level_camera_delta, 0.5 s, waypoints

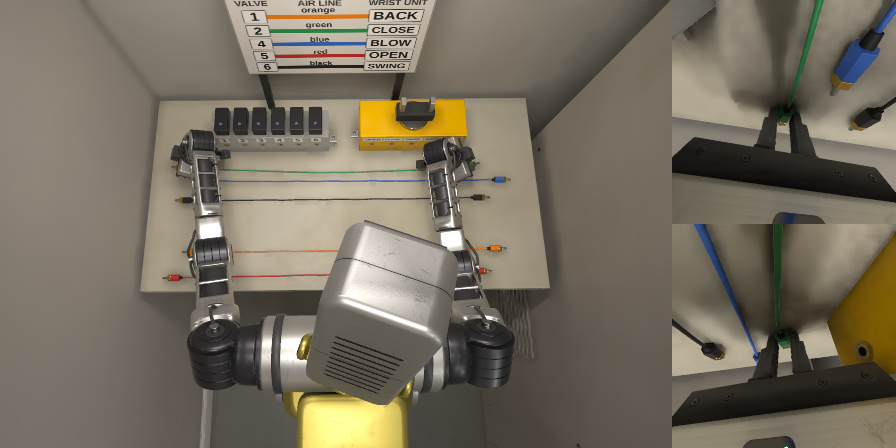R 374 1164 472, 60 78 16, -26 0 97, 17. L -440 1164 466, -52 85 4, -9 0 -100, 17. Base. Camera 2001, 0 97 25, 100 0 0

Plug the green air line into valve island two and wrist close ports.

R496489496500495500483 L504489495500506500483 B500500500
